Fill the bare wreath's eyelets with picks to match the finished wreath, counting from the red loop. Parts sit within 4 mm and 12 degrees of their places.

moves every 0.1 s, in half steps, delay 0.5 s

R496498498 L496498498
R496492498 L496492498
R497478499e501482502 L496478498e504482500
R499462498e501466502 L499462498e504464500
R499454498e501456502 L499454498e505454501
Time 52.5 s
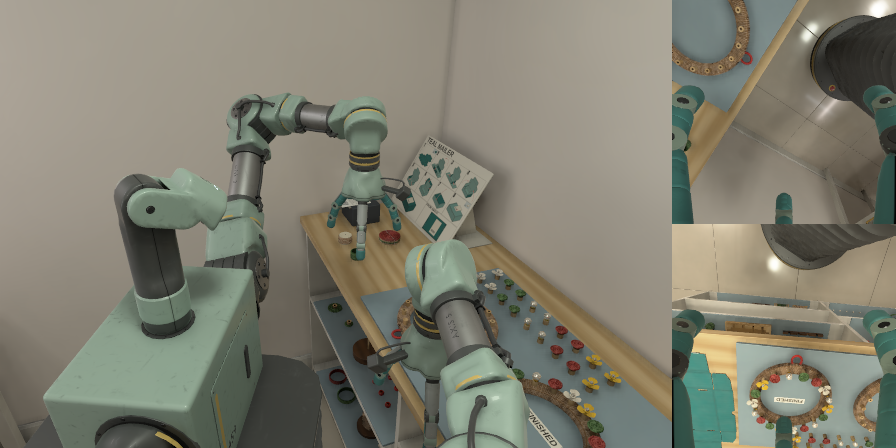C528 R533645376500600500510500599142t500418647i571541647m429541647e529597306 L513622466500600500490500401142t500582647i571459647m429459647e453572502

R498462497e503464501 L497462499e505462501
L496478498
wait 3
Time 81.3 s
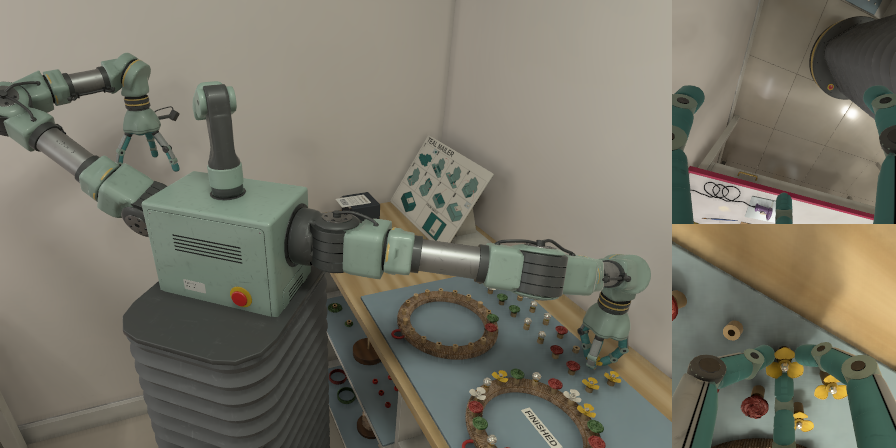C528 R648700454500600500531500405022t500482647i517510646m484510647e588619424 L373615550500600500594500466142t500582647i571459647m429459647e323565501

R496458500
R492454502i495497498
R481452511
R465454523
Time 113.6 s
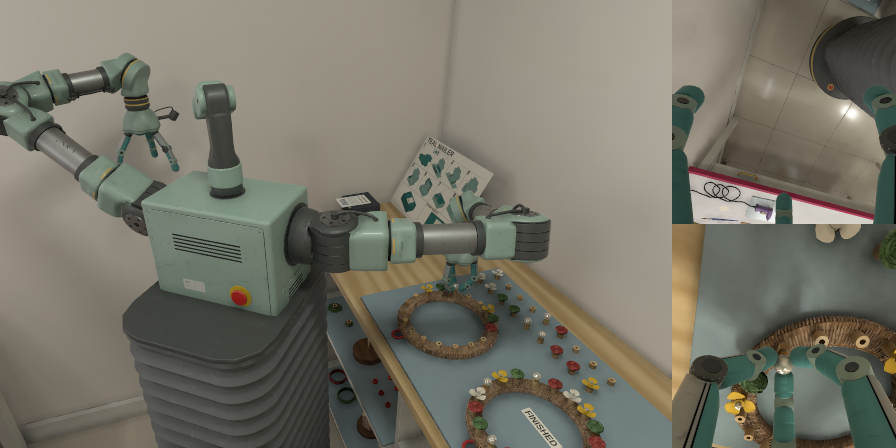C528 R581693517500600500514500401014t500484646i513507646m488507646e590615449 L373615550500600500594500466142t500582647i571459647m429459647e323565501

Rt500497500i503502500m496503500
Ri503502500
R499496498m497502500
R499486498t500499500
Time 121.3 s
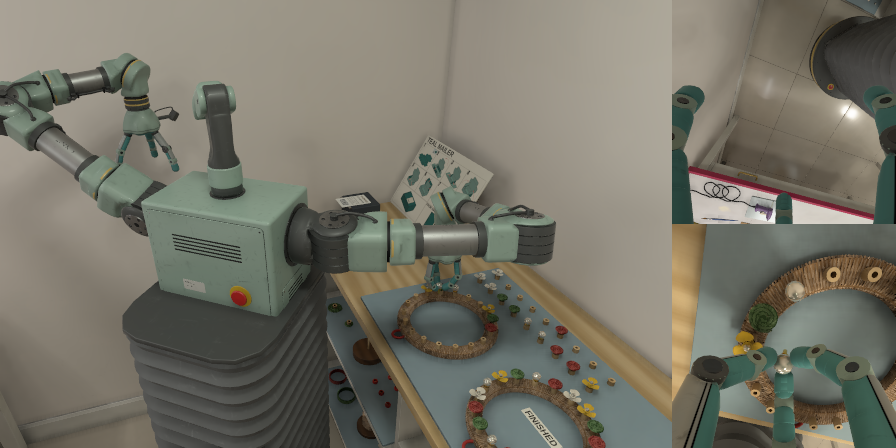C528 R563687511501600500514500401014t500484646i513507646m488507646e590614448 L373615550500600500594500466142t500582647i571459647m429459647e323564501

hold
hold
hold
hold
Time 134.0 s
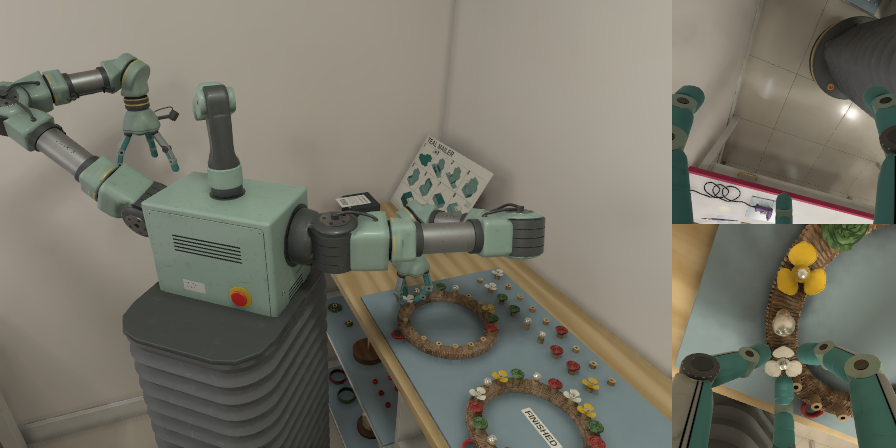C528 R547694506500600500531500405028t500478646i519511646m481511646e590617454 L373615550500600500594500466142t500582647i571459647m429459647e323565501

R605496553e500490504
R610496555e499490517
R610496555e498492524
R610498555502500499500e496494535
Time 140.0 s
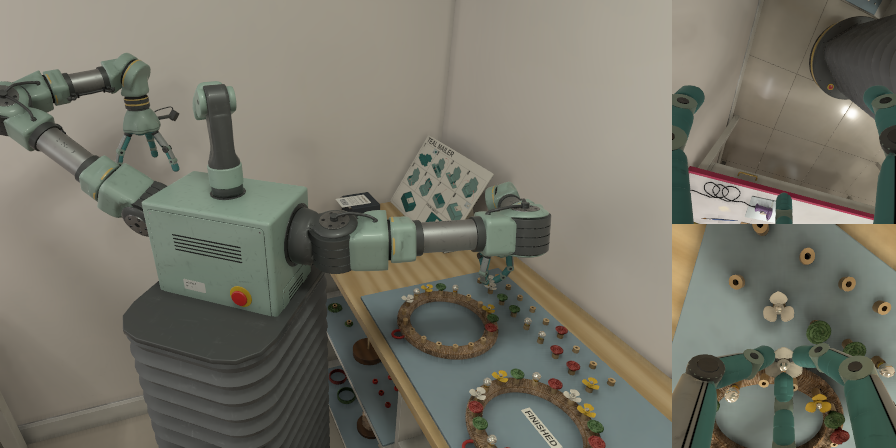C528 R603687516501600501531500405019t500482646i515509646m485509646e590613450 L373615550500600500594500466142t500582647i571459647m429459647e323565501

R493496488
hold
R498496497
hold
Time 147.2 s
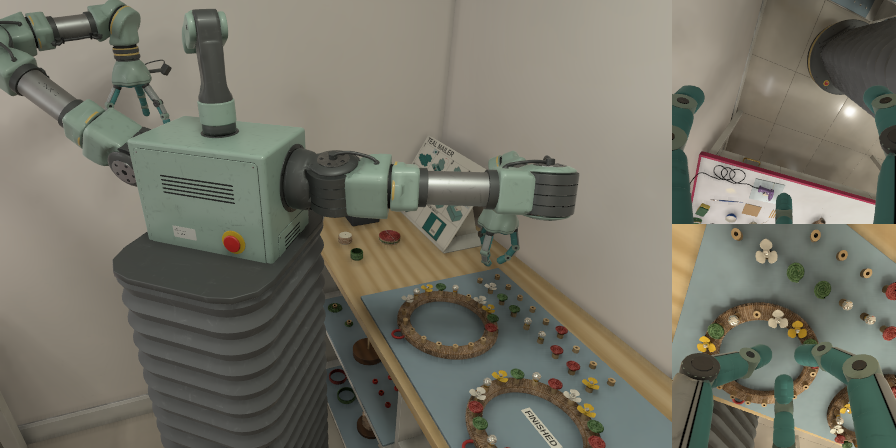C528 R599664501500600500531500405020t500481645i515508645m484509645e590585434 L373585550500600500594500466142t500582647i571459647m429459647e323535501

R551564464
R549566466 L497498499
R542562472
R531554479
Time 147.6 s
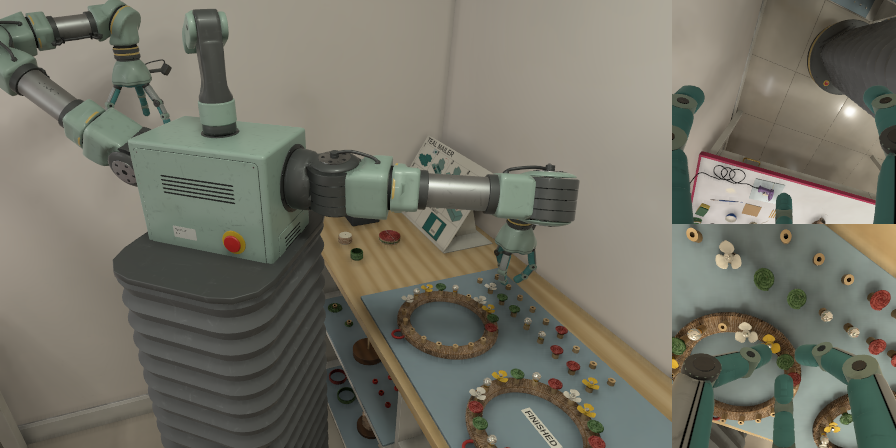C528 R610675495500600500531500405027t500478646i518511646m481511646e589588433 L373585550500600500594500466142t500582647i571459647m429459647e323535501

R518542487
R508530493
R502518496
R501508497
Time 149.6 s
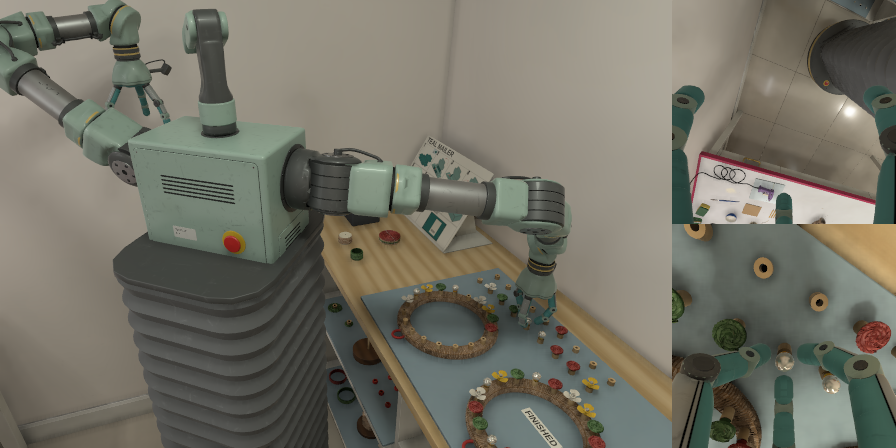C528 R622698488500600500531500405028t500478646i519511647m481511646e590596442 L373585550500600500594500466142t500582647i571459647m429459647e323535501

Rt500504500i496497500m504498500
Rt500503499i496498498m504498498
Rt500502500i498499500m502499500
Rt500502499i496498498m503498498
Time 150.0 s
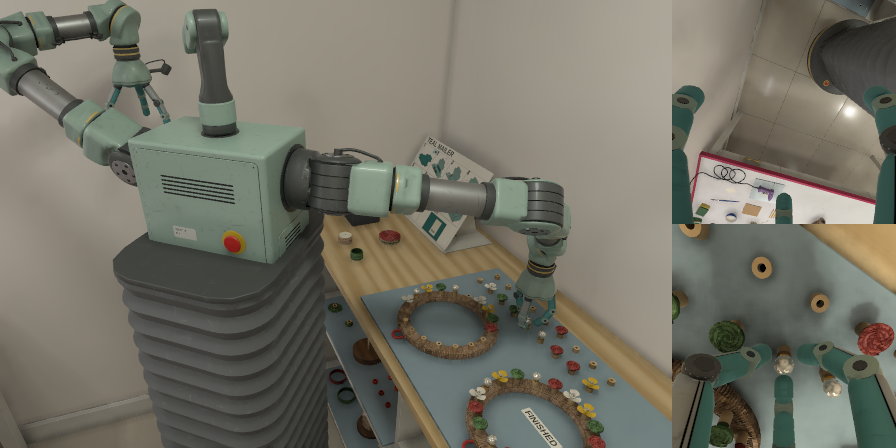C528 R622699487500600500531500405025t500480646i518510647m482510647e590596442 L373585550500600500594500466142t500582647i571459647m429459647e323535501

Rt500505498i493496497m506496497
R498494497
R499482498m506497497
R499470498
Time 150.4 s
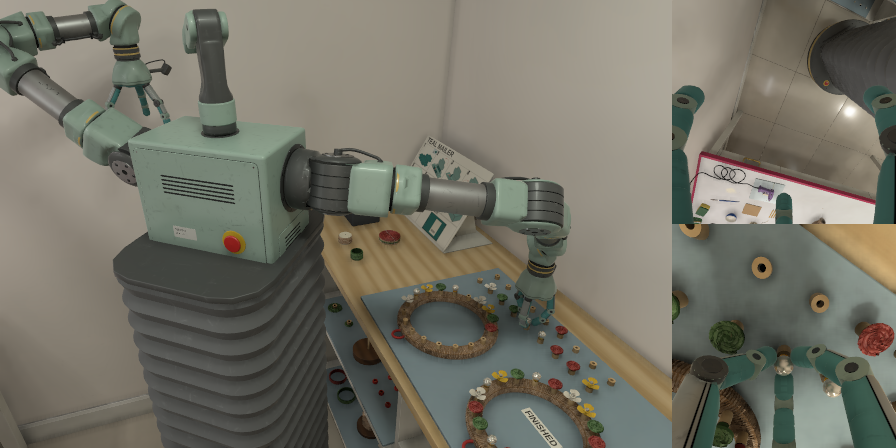C528 R622699487500600500531500405016t500484646i513508646m486508646e590596442 L373585550500600500594500466142t500582647i571459647m429459647e323535501

R497458499
R492454495
R481450488
R465452481
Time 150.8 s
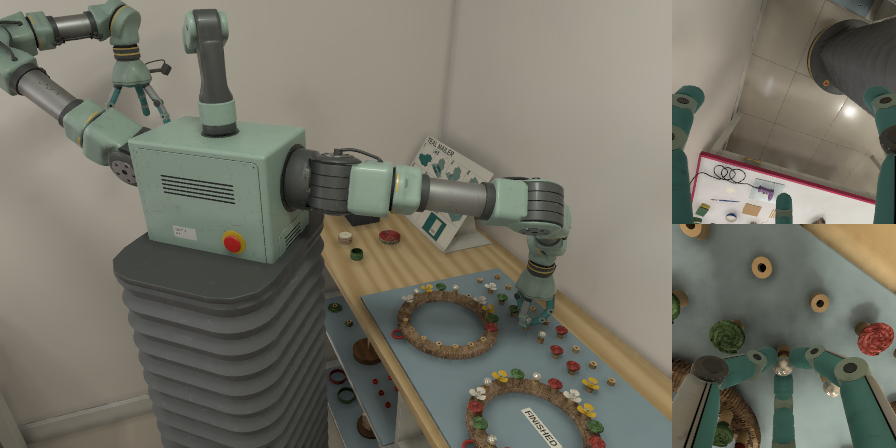C528 R622699487500600500531500405014t500485646i512507646m486507646e590596442 L373585550500600500594500466142t500582647i571459647m429459647e323535501

R444460469
R427472460
R415484453
R413492452
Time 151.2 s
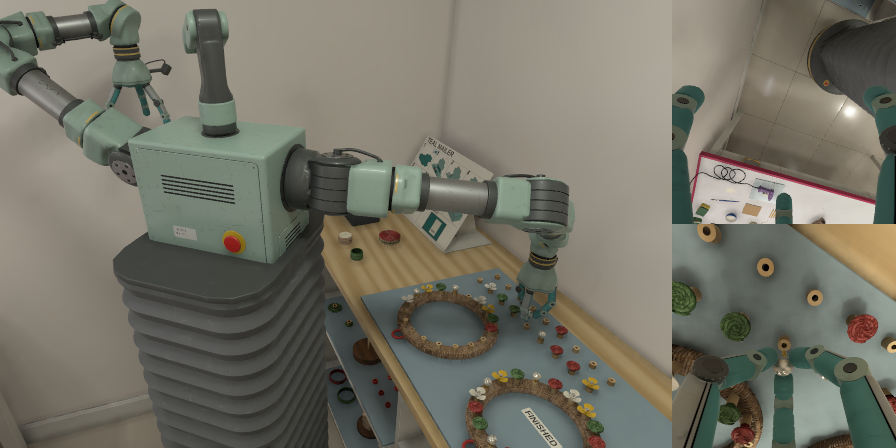C528 R621691487500600500531500405014t500485646i512507646m486507646e590593437 L373585550500600500594500466142t500582647i571459647m429459647e323535501

R412496451
R413498452
R423498458e483498452
R434498465e484500463
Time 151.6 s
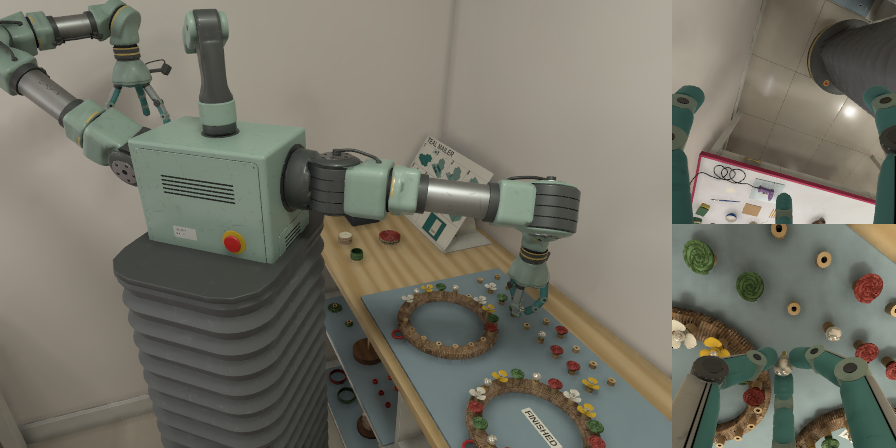C528 R612686482500600500531500405014t500485646i512507646m486507646e589590428 L373585550500600500594500466142t500582647i571459647m429459647e323535501

R451500473e489504474
R465500481499500503500e492502484
R481502488
R489502493
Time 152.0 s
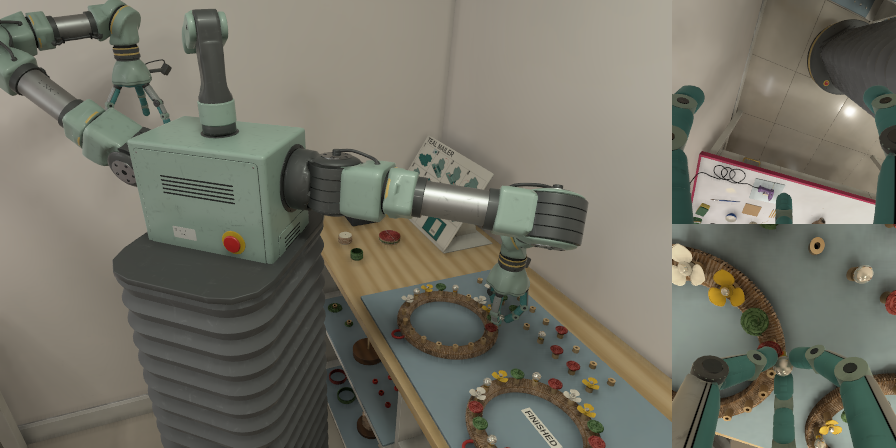C528 R597686474501600500531500405014t500485646i512507646m487507646e586589417 L373585550500600500594500466142t500582647i571459647m429459647e323535501

hold
hold
hold
R500506500
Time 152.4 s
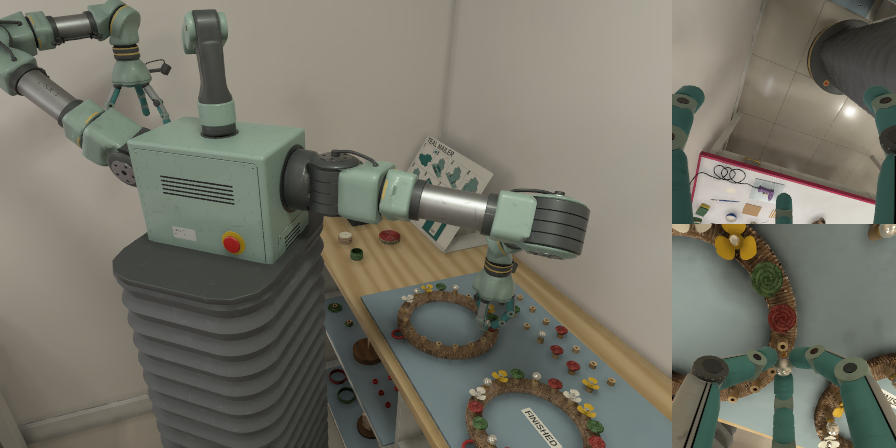C528 R588686469500600500531500405014t500485646i512507646m487507646e583589411 L373585550500600500594500466142t500582647i571459647m429459647e323535501

R502516499
R502520499
R500518500
R498514501
R499510498
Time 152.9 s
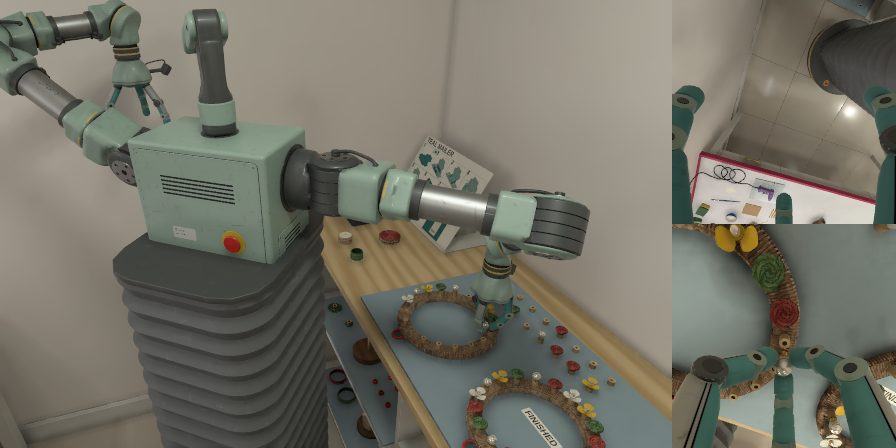C528 R588687469499600500531500405014t500485646i512507646m487507646e583589410 L373585550500600500594500466142t500582647i571459647m429459647e323535501

hold
R499500498
hold
hold
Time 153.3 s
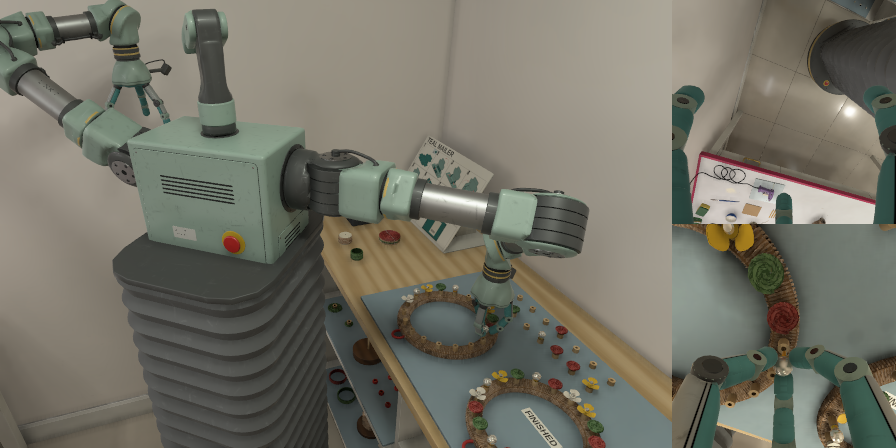C528 R588690469499600500531500405014t500485646i512507646m487507646e584589413 L373585550500600500594500466142t500582647i571459647m429459647e323535501

R499504498
R499512498
R499514498
Rt500504498i496497498m504497498
R499502498t500501499i499499499m501499499
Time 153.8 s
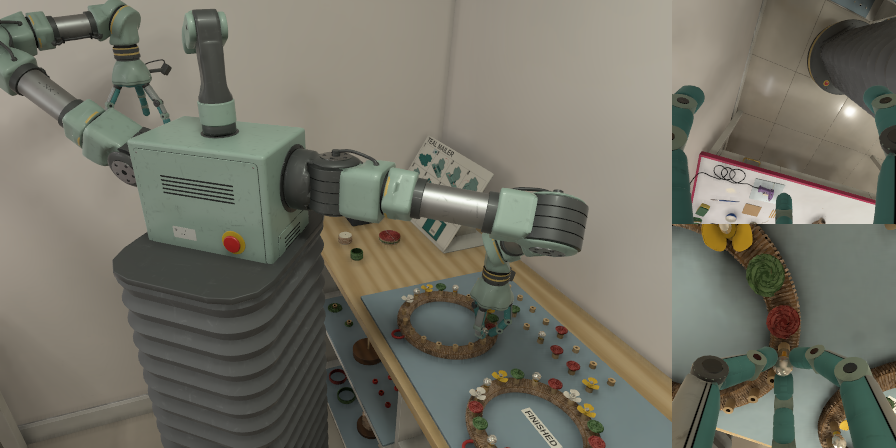C528 R588692469499600500531500405014t500485646i512507646m487507646e585589414 L373585550500600500594500466142t500582647i571459647m429459647e323535501

Rt500499500i501500500m499500500
Rt500498500i502501500m498501500
Rt500497500i503502500m497502500
Rt500496500i503502500m497502500
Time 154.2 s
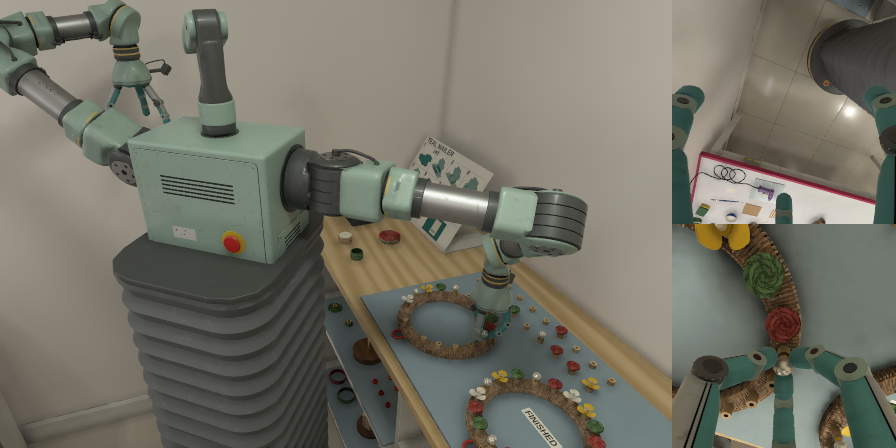C528 R588694469499600500531500405014t500485646i512507646m486507646e585590415 L373585550500600500594500466142t500582647i571459647m429459647e323535501

Ri504503500
Rt500497500
Ri503502500m499501500
R499486498
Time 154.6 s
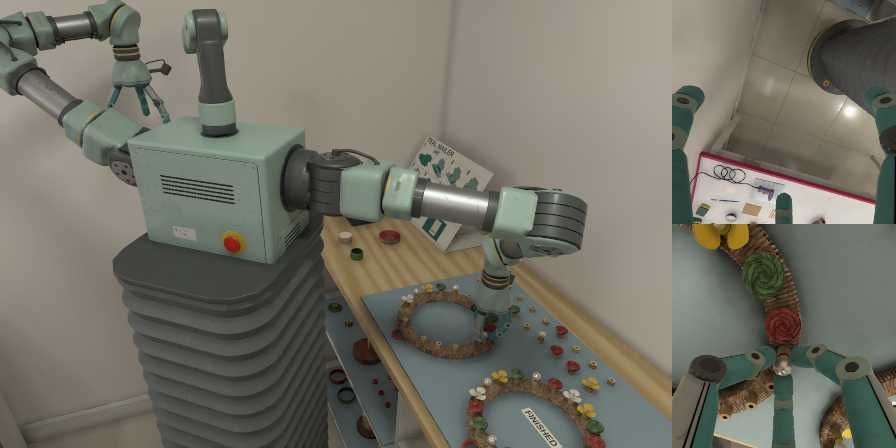C528 R588694469499600500531500405017t500483646i514508646m485508646e585590415 L373585550500600500594500466142t500582647i571459647m429459647e323535501

R501476497m498501500
R509466492t500499501m499501501
R522464482m499501501
R547472465
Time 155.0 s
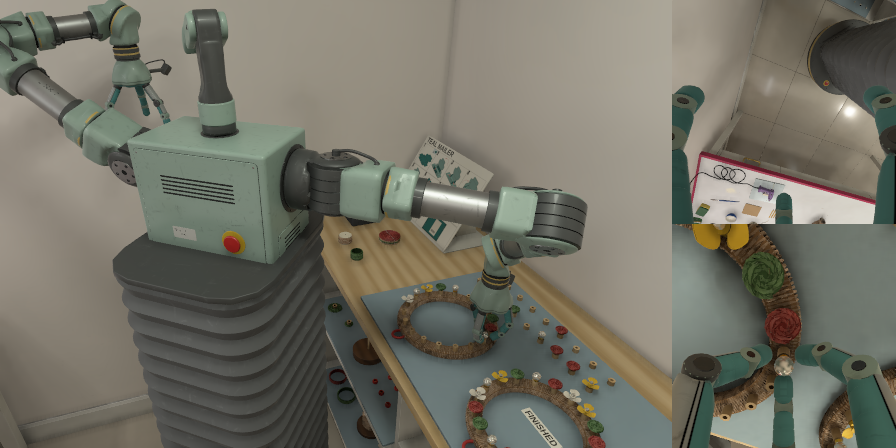C528 R588694469499600500531500405025t500479646i518510646m482510646e585590415 L373585550500600500594500466142t500582647i571459647m429459647e323535501

R569482451
R589492439
R600496433
R603498431501500497500
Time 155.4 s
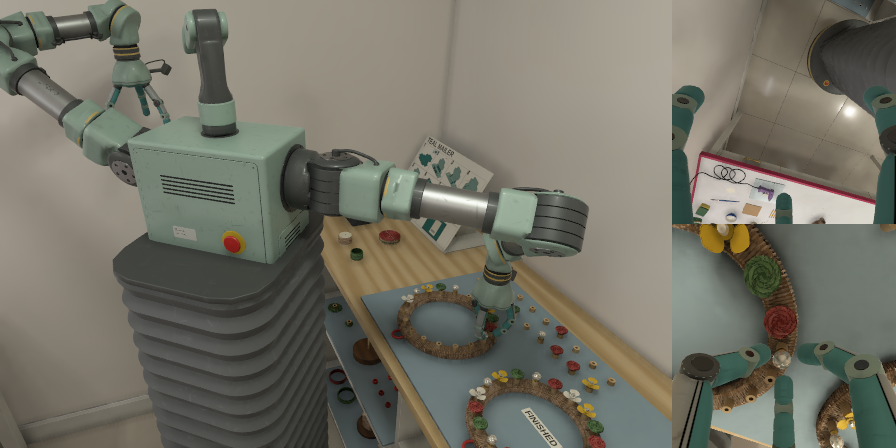C528 R589690468499600500531500405028t500478646i519511646m481511646e584589413 L373585550500600500594500466142t500582647i571459647m429459647e323535501

R605498430
R604498428
R603496431
R597500432
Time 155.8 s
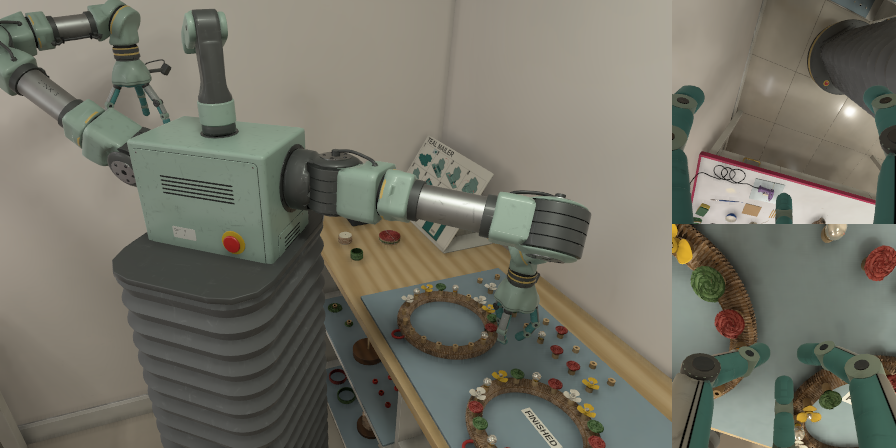C528 R604688459499600500531500405029t500477647i519511646m481511647e581588406 L373585550500600500594500466142t500582647i571459647m429459647e323535501

R589506439
R570516450
R553524463
R531526479
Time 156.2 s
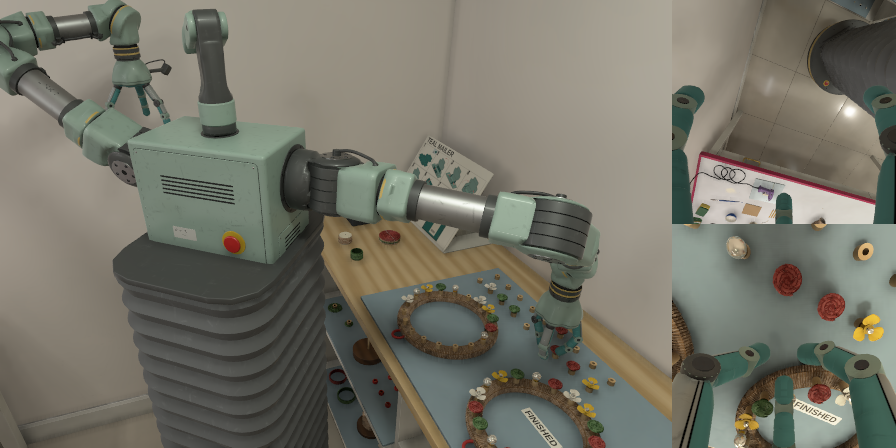C528 R620688448500600500530500405029t500477647i519511646m481511647e581588406 L373585550500600500594500466142t500582647i571459647m429459647e323535501

R518522487
R506514494
R500508496
hold
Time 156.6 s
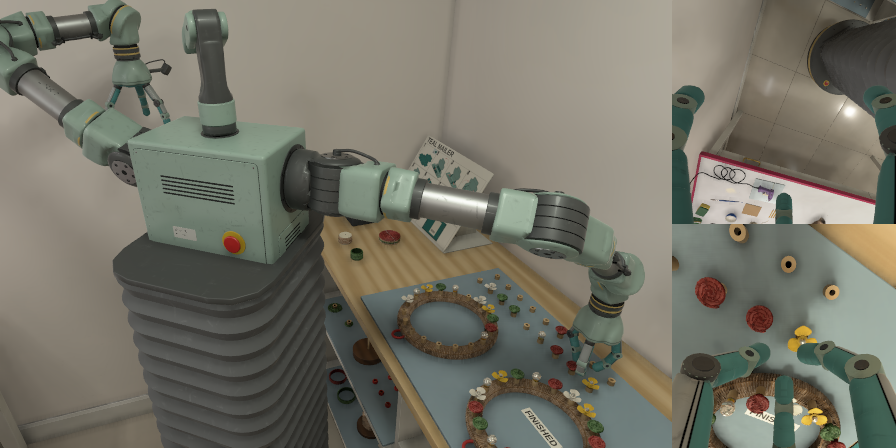C528 R635690438500600500531500405029t500477647i519511646m481511647e584589412 L373585550500600500594500466142t500582647i571459647m429459647e323535501

hold
hold
hold
hold
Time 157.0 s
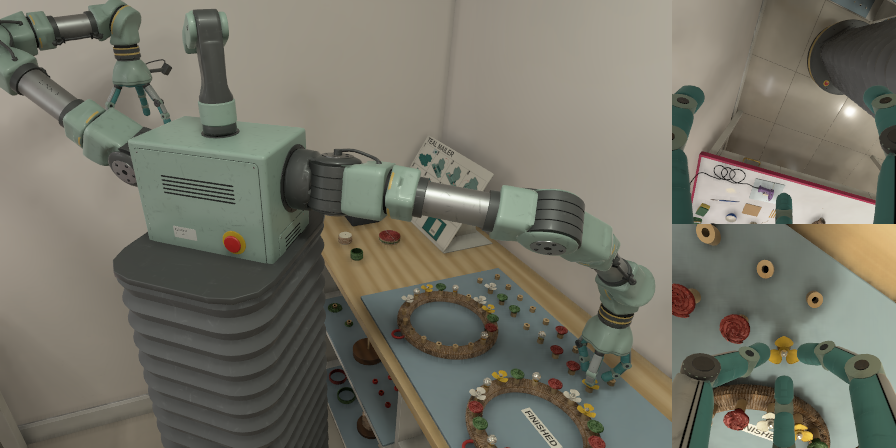C528 R638694436500600500531500405029t500477647i519511646m481511647e586591418 L373585550500600500594500466142t500582647i571459647m429459647e323535501

R497496502
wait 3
R499510498
R499524498
R497528499
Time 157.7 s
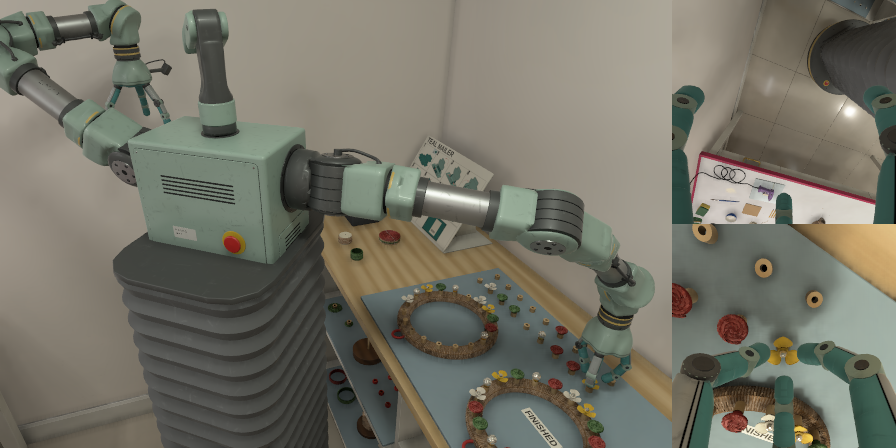C528 R638695436500600500531500405029t500477647i519511646m481511647e586591419 L373585550500600500594500466142t500582647i571459647m429459647e323535501

R496520498
R496510498
R498502497
hold
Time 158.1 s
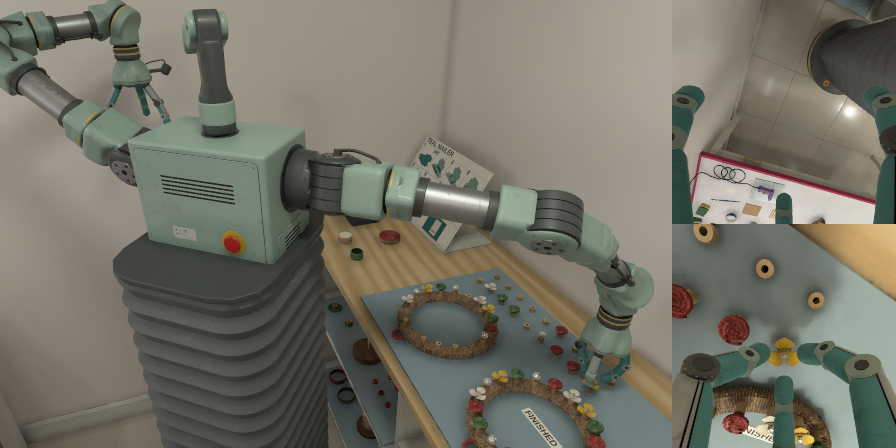C528 R638696436500600500531500405029t500477647i519511646m481511647e586591419 L373585550500600500594500466142t500582647i571459647m429459647e323535501

Rt500505500i497498501m504498500
Rt500506500i496498501m505497500
Ri496498500
Rt500504499i495497498m505497498
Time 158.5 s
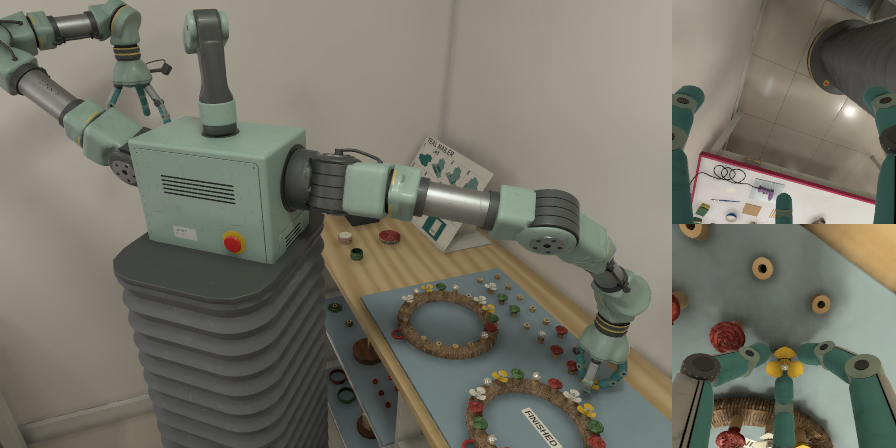C528 R638700436500600500531500405029t500477647i519511646m481511647e587593423 L373585550500600500594500466142t500582647i571459647m429459647e323535501

R497494499t500501499i498499499m502499499
R497482499t500501499i498499499
R497470499i498499499
R497458499t500502499m502499499
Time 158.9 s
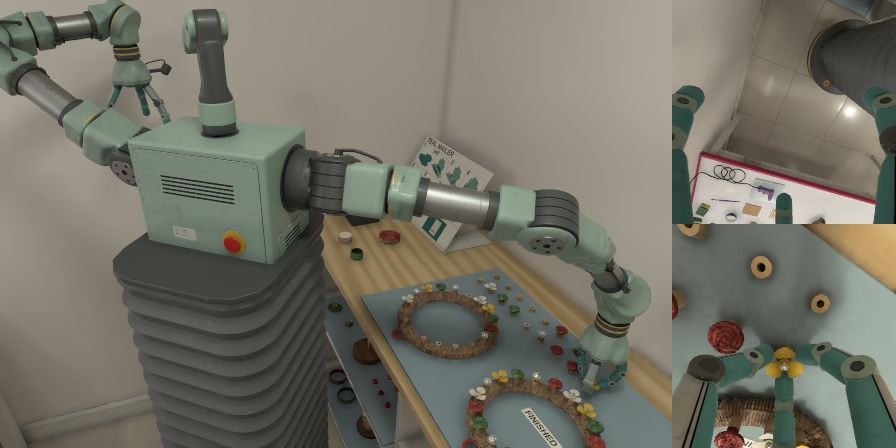C528 R638700436500600500531500405022t500482647i517510647m484510647e587593423 L373585550500600500594500466142t500582647i571459647m429459647e323535501

R493454500i497498499
R478452506m502498499
R459454513m503498499e481474446 Le500500500
R433464524t500502499i497498499e479472442
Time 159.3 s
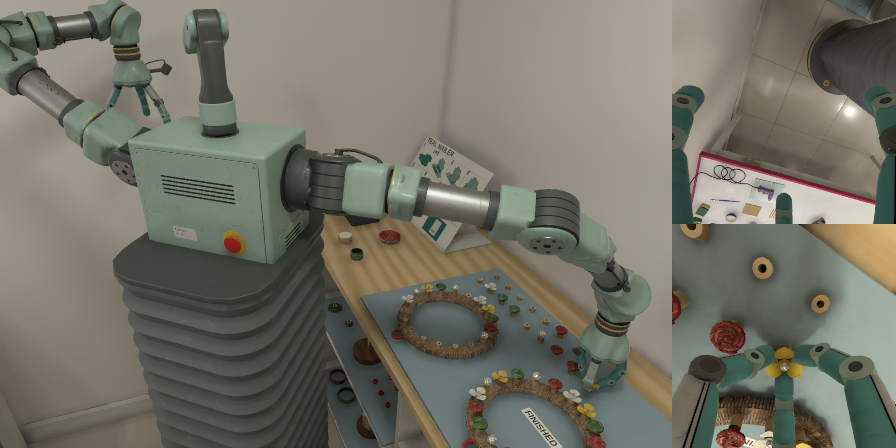C528 R638698436500600500531500405021t500482647i516509647m484509647e587592421 L373585550500600500594500466142t500582647i571459647m429459647e323535501

R413476529
R399486538t500503499
R393492539i496498499
R388496540m504498499
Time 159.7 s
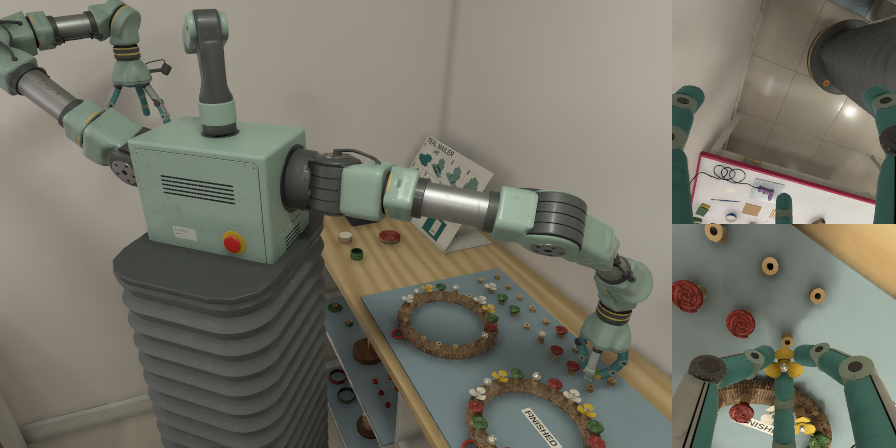C528 R636691437500600500531500405020t500482647i516509647m484509647e585590415 L373585550500600500594500466142t500582647i571459647m429459647e323535501

R387498541
R387498541i496497498e492496484
R388498540t500503499m504498498
R388498540
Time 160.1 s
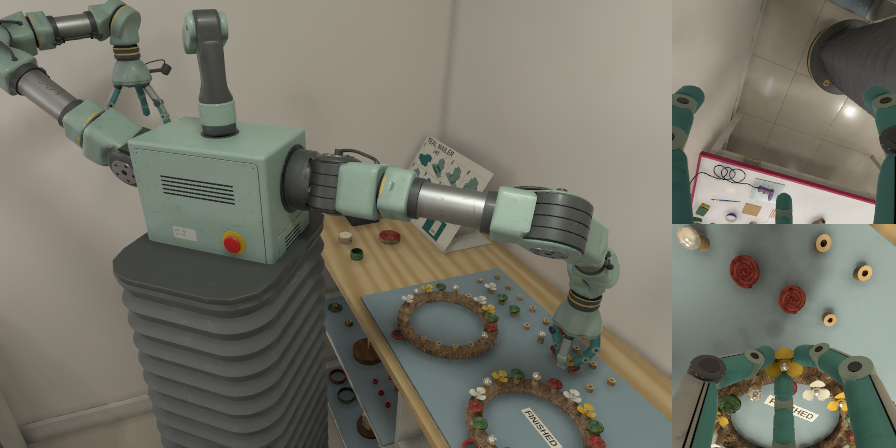C528 R622687442501600500531500405020t500482647i516509647m484509647e581585406 L373585550500600500594500466142t500582647i571459647m429459647e323535501

R388498540
R388498540t500504499i495497498m504498498
R390496538
R392498537m505498498
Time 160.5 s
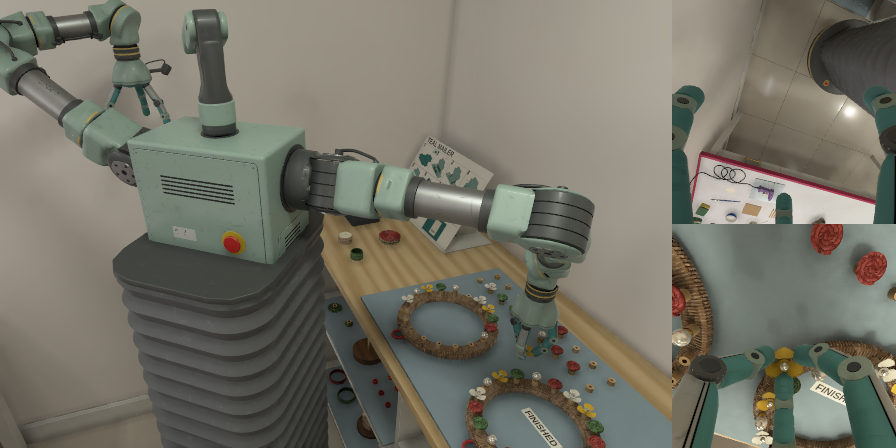C528 R602687449501600500531500405020t500482647i516509647m484509647e579582402 L373585550500600500594500466142t500582647i571459647m429459647e323535501

R398498536t500504499i495497497
R412498532
R428498525m505497498
R448498515
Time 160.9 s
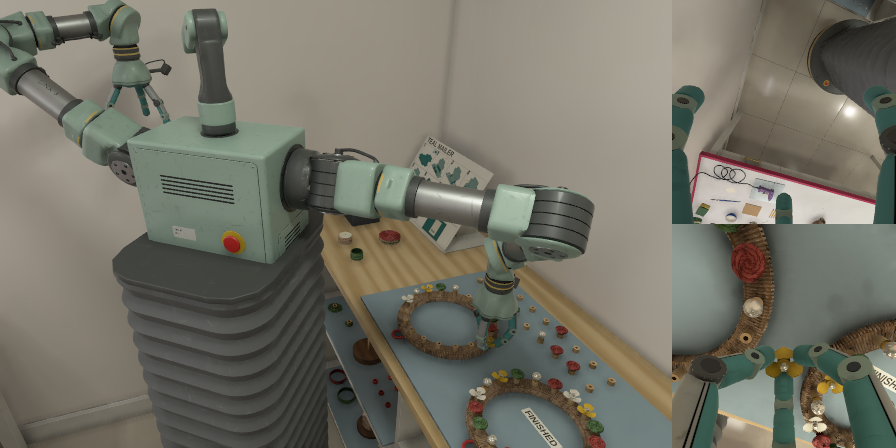C528 R583687457501600500531500405020t500482647i516509647m485509647e580583402 L373585550500600500594500466142t500582647i571459647m429459647e323534501

R464498510
R480498505t500505498i494497498
R488498503
Rm505497497
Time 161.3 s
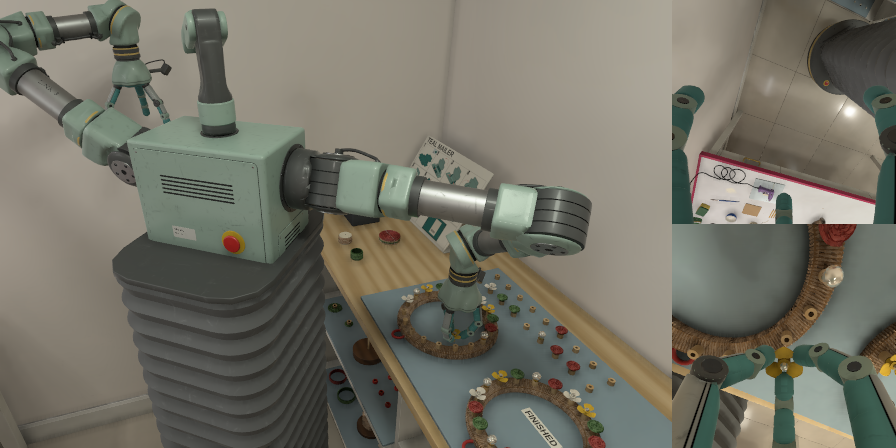C528 R566687463501600500531500405019t500482647i515509647m485509647e583585409 L373585550500600500594500466142t500582647i571459647m429459647e323535501

R497498499i494497497
Rt500505497
hold
hold
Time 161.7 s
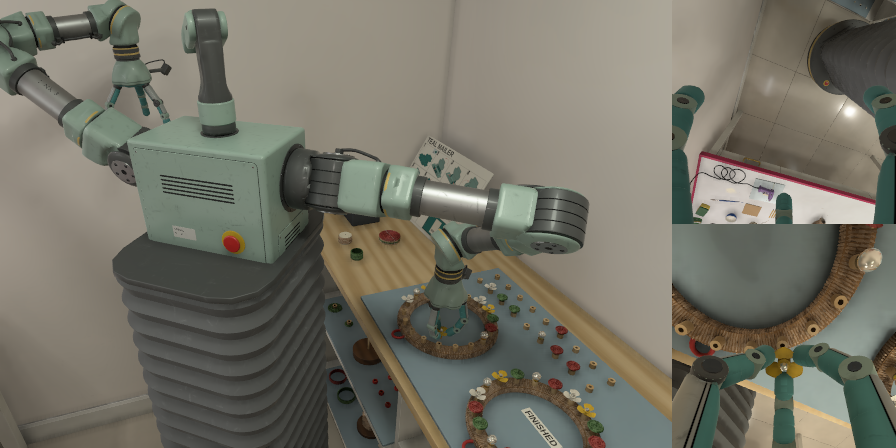C528 R560687465500600500531500405019t500483647i515509647m485509647e584588413 L373585550500600500594500466142t500582647i571459647m429459647e323535501

Ri494496497m506497498
hold
R501498497
Rt500504498m506496497
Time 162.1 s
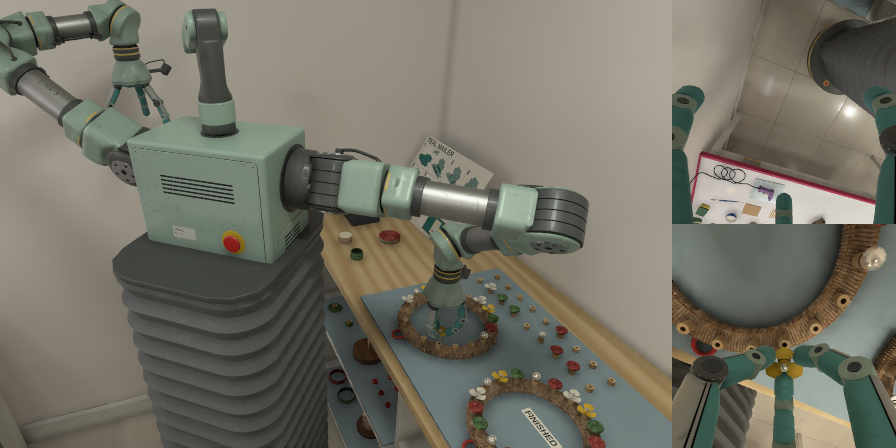C528 R560687465500600500531500405019t500483647i515509647m484509646e585588413 L373585550500600500594500466142t500582647i571459647m429459647e323535501

hold
Rm507496497
Ri494496497
hold
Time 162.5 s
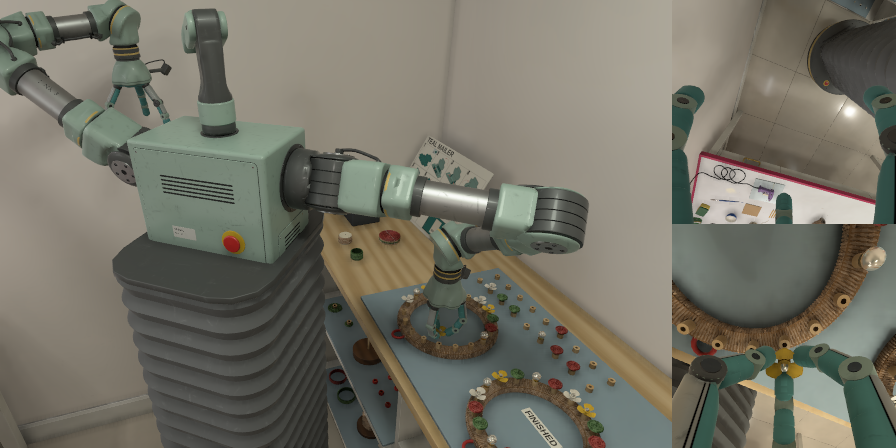C528 R560687465500600500531500405019t500483646i515509647m485509647e585588413 L373585550500600500594500466142t500582647i571459647m429459647e323535501

Ri494496497
Rt500504499m506497498
Rt500505497i492496496m508496496
Rt500505498
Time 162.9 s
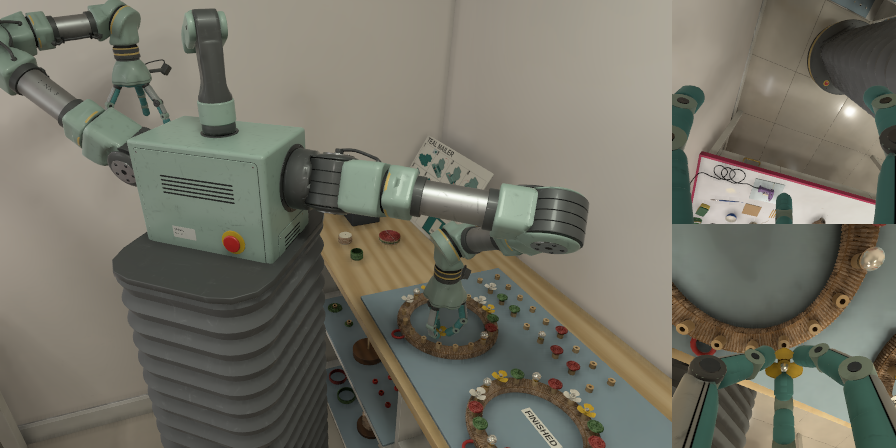C528 R560687465500600500531500405019t500483646i515509647m485509647e584588413 L373585550500600500594500466142t500582647i571459647m429459647e323535501

Ri493496497
Rm507496497
hold
hold
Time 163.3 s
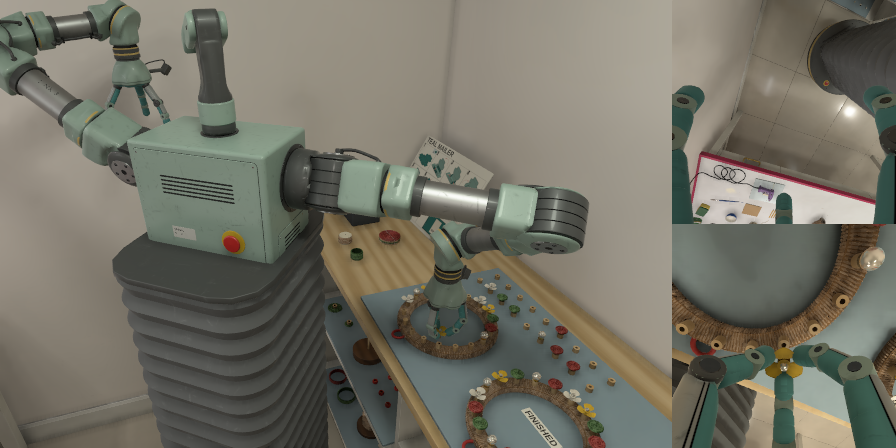C528 R560687465500600500531500405019t500482647i515508647m485509647e584588413 L373585550500600500594500466142t500582647i571459647m429459647e323535501

R499508498
R498516497
R498520497
R499518498
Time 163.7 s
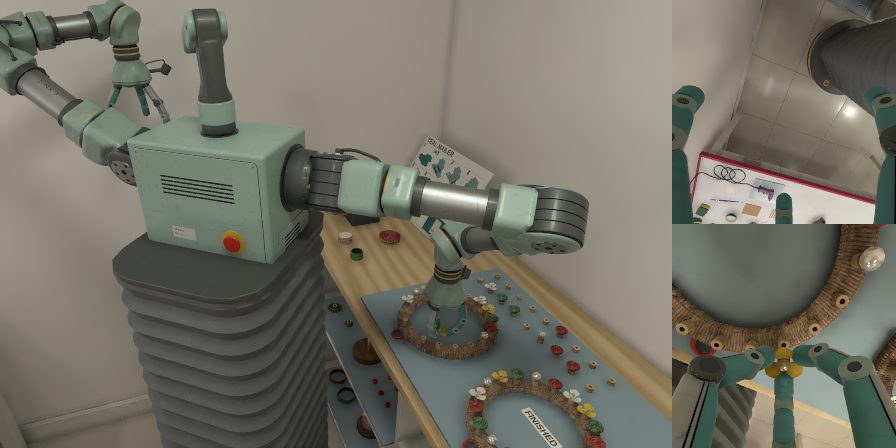C528 R560687465500600500531500405019t500482646i515508647m485508646e584588413 L373585550500600500594500466142t500582647i571459647m429459647e323535501

R499514498
R501510497
R499504498
hold
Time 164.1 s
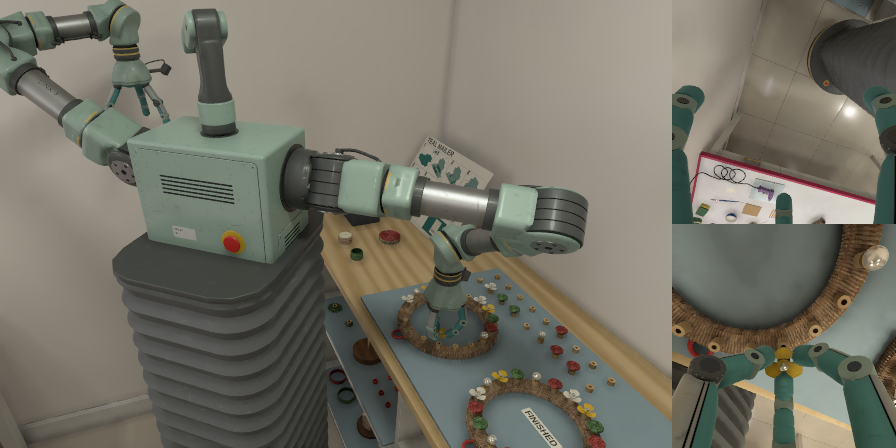C528 R560690465500600500531500405019t500482646i515508646m485508647e585588415 L373585550500600500594500466142t500582647i571459647m429459647e323535501

hold
R499498498
hold
R499500498
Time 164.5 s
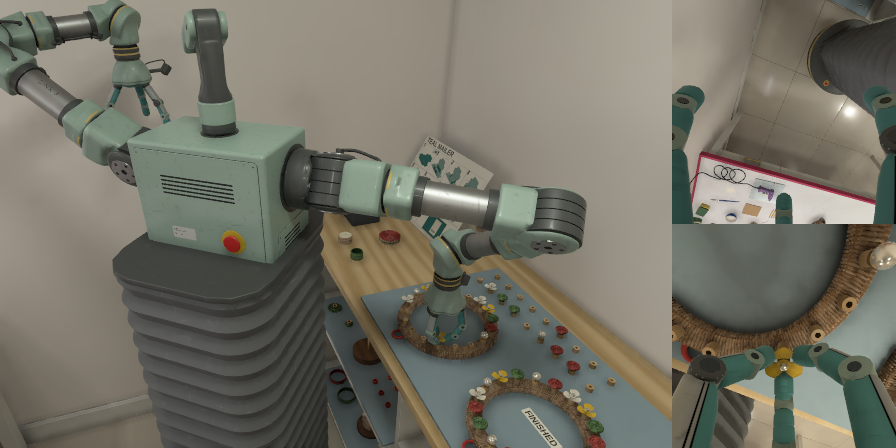C528 R560692465500600500531500405019t500482646i515508646m485508647e585589416 L373585550500600500594500466142t500582647i571459647m429459647e323535501

R499506498
R499512498
R499512498
R499508498t500504499i494498498m505497498
Rt500501499i498499499m502499499
Rt500499500i501500500m499500500
Rt500498500i502501500m498501500
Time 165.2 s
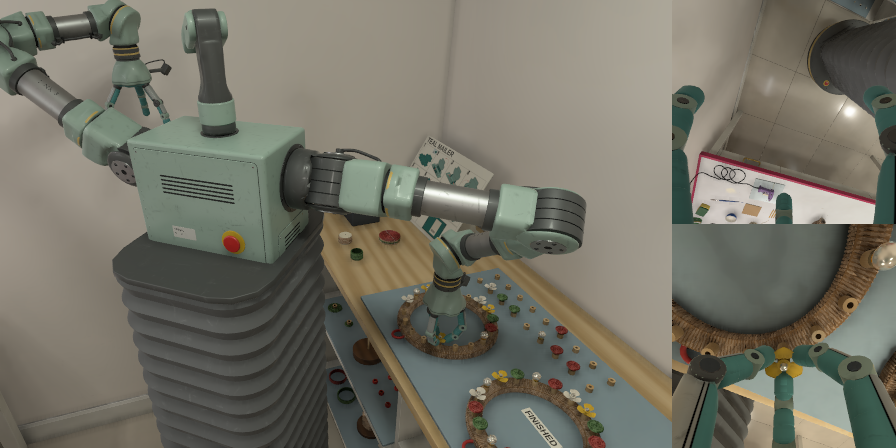C528 R560693465500600500531500405019t500482646i515508646m485508647e586590417 L373585550500600500594500466142t500582647i571459647m429459647e323535501

Rt500497500i503502500m497502500
Rt500497500
Ri502501500m497502500
Ri501501500
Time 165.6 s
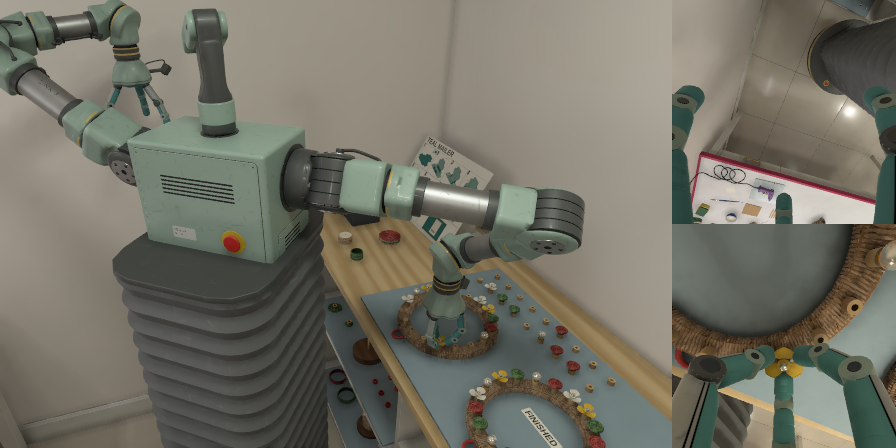C528 R560695465500600500531500405019t500482647i515509647m485509647e586590418 L373585550500600500594500466142t500582647i571459647m429459647e323535501

R499496498i501501500
R499488498
R500476500t500496500i504502500m497502500
R510466505500498500500
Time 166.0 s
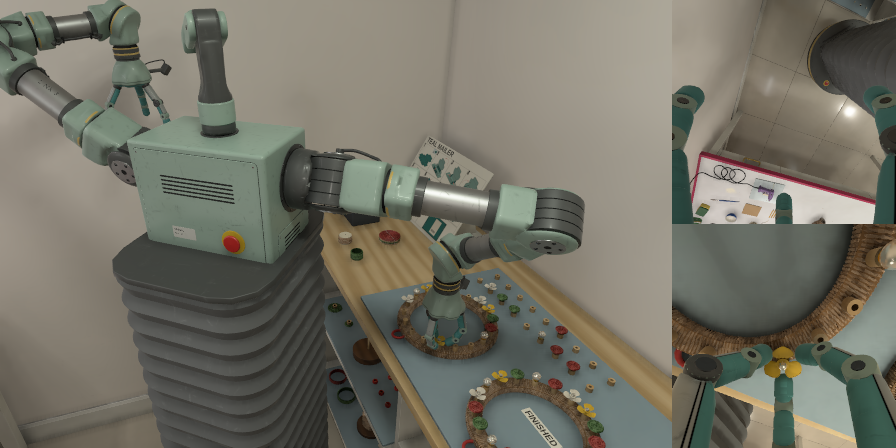C528 R560695465500600500531500405026t500479647i518510647m482510647e586590418 L373585550500600500594500466142t500582647i571459647m429459647e323535501

R522462513t500496500i503502500
R547470528500496500500
R570482542500494500500
R589492554500494500500
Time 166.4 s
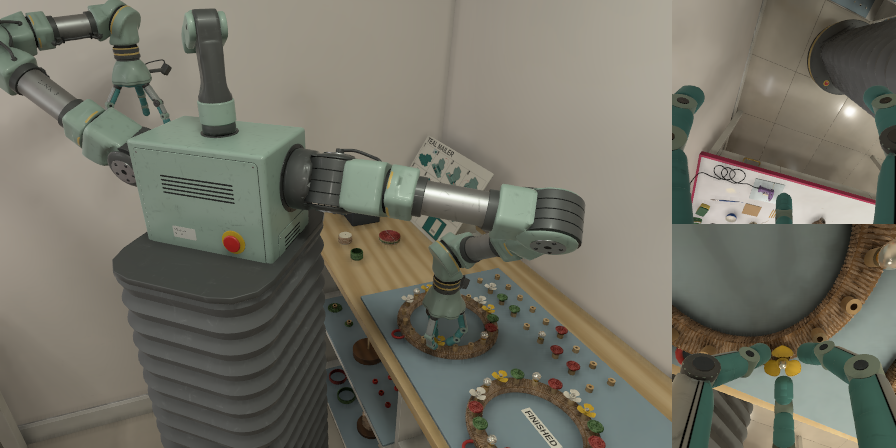C528 R560694465500600500531500405029t500478647i519511647m480511647e586590417 L373585550500600500594500466142t500582647i571459647m429459647e323535501

R595496560500494500500
R597498560500494500500
R596498559500492500500
R597496556
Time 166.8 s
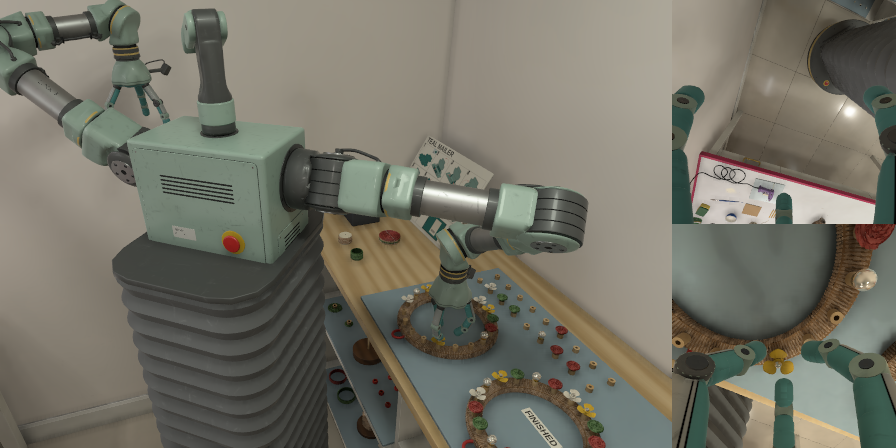C528 R565688468500600500532500405036t500474647i523513647m478513647e585588414 L373585550500600500594500466142t500582647i571459647m429459647e323535501

R596496559502494499500
R596496559502494499500
R596498559502492499500e512512565
R594500555e511510575
